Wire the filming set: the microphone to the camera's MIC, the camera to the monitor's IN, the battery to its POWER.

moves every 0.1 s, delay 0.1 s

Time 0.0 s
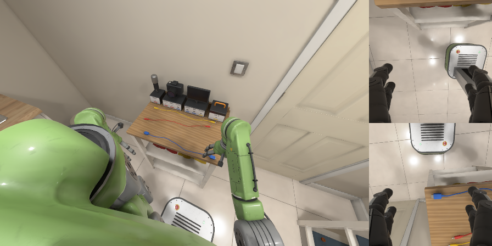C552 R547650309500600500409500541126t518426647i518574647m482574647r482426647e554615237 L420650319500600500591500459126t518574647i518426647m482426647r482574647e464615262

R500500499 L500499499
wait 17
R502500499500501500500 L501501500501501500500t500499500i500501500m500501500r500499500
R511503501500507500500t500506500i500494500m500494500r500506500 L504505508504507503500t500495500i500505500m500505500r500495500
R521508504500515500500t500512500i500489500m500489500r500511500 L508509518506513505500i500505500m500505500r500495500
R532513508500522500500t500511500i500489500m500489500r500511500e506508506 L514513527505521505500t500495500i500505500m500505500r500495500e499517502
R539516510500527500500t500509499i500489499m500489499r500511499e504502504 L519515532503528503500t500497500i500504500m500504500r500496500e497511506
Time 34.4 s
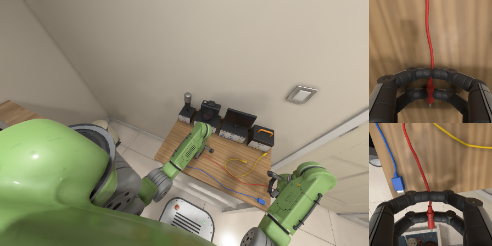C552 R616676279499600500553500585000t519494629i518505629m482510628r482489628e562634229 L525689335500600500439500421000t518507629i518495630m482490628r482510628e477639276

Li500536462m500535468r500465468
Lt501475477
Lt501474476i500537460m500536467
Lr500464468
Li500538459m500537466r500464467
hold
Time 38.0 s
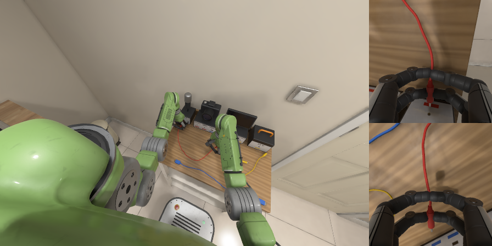C553 R551675335500600500448501586000t519494629i518505629m482510628r482489628e554628259 L497681379519598492410521539000t517505630i518495632m482490629r482510629e472623307

hold
hold
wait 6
L502498502500501500500e502502506
L503498506500503500500e503499511
L504498508
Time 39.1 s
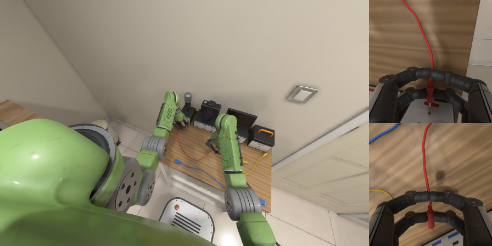C553 R551674335500600500448500586000t519494629i518505629m482510628r482489628e554627260 L497680380519598491411521540000t517505630i518495632m482490629r482510629e473622308

L504498507
hold
hold
L500498499
hold
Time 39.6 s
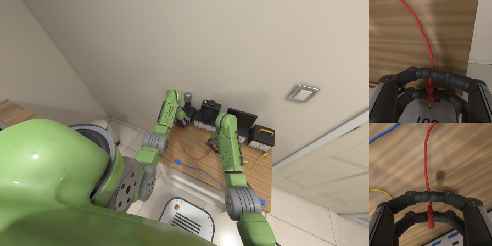C553 R551674335500600500448500586000t519494629i518505629m482510628r482489628e554627259 L498680382519598491411521542000t517505630i518495632m482490629r482510629e473621311

hold
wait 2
R501499499 L501499500
L501500502
L502500504
L502499504
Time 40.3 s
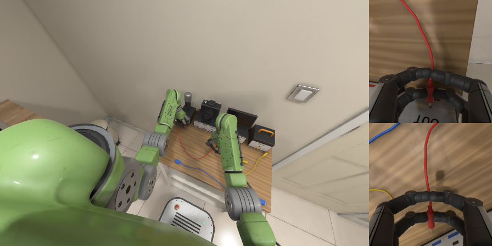C553 R551674335500600500448500586000t519494629i518505629m482510628r482489628e554627260 L499680383519598491411521542000t517505630i518495632m482490629r482510629e474620312

L503499504
L503499505
L503499506
L503499506
L504499507
